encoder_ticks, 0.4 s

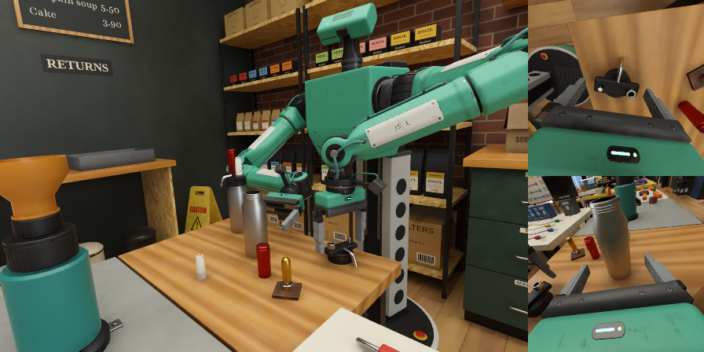R joints 52 10 -94 105 -23 -71 -95, 545 159 68, 87 42 -26, 44 -90 0, 104. L joints 101 65 -124 124 79 -67 -33, 446 325 44, 1 -1 -100, 100 -4 1, 110. Torso joints 617. Base. Camera 908 788 323, -49 -85 -18, -86 51 -6
2644,2163,984,3241,1789,1245,962,104,3192,2793,639,3458,2951,1285,1674,110,617,0,0,2048

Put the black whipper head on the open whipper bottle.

2659,2127,999,3128,1802,1323,979,104,3167,2787,633,3449,2927,1305,1680,110,617,0,0,2048
